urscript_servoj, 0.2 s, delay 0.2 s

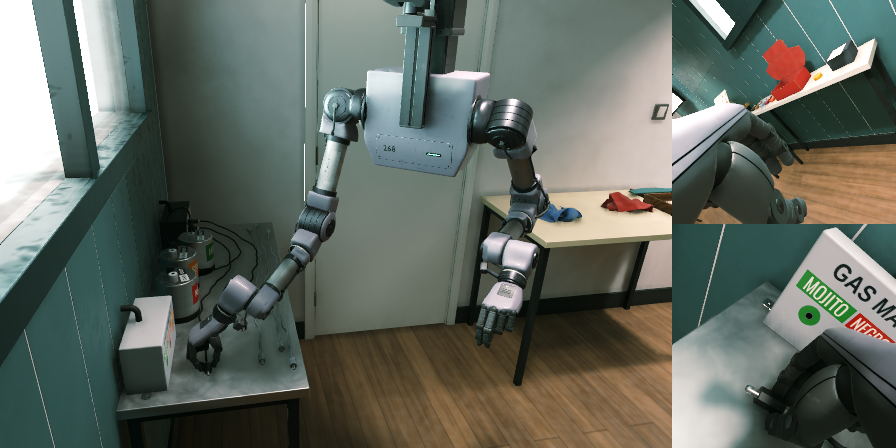R joints 11 6 58 -26 -47 64, 497 -389 16, -1 5 -100, 66 -75 -4, 16, tips 15 31 125, 22 63 126, 5 62 126, -11 40 66, -27 38 59. L joints -46 11 134 6 -32 0, 290 283 201, 32 -1 -95, -94 14 -32, 34, tips 15 -23 124, 23 -72 125, 5 -72 125, -11 -40 66, -27 -38 60. Torso joints 610. Base. Camera 1312 387 878, -83 -41 -38, -45 89 3
servoj([0.1848, 0.1001, 1.0182, -0.4542, -0.8268, 1.1124]) # right
rq_move(212) # right
set_thumb([0.015, 0.031, 0.125]) # right
set_index([0.022, 0.063, 0.126]) # right
set_middle([0.005, 0.062, 0.126]) # right
set_ring([-0.011, 0.040, 0.066]) # right
set_little([-0.027, 0.038, 0.059]) # right
servoj([-0.8012, 0.1915, 2.3322, 0.0960, -0.5524, -0.0023]) # left
rq_move(164) # left
set_thumb([0.015, -0.023, 0.124]) # left
set_index([0.023, -0.072, 0.125]) # left
set_middle([0.005, -0.072, 0.125]) # left
set_ring([-0.011, -0.040, 0.066]) # left
set_little([-0.027, -0.038, 0.060]) # left
set_torso([0.610])
set_base([0.000, 0.000, 0.0000])

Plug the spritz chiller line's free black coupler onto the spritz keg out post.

servoj([0.1837, 0.0991, 1.0151, -0.4523, -0.8262, 1.1118]) # right
rq_move(227) # right
set_thumb([0.015, 0.033, 0.125]) # right
set_index([0.022, 0.058, 0.125]) # right
set_middle([0.005, 0.058, 0.126]) # right
servoj([-0.8032, 0.1939, 2.3331, 0.0943, -0.5515, 0.0012]) # left
set_index([0.022, -0.072, 0.125]) # left
set_base([0.000, 0.000, 0.0001])
